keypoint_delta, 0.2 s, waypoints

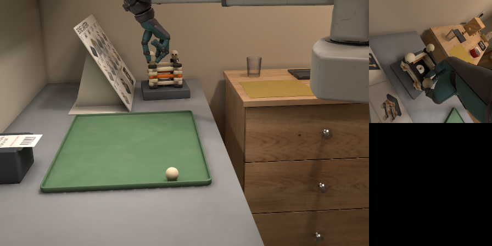R -112 294 1585, -21 97 -10, 87 24 44, 16, tips 10 32 121, 25 64 123, 5 62 122, -8 29 64, -17 31 57. Base. Camera 431, -1 31 95, 100 2 0

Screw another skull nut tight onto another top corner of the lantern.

R501499495509503522485496500t517529485i495479494m501486494r500500499l500500501 B500500500
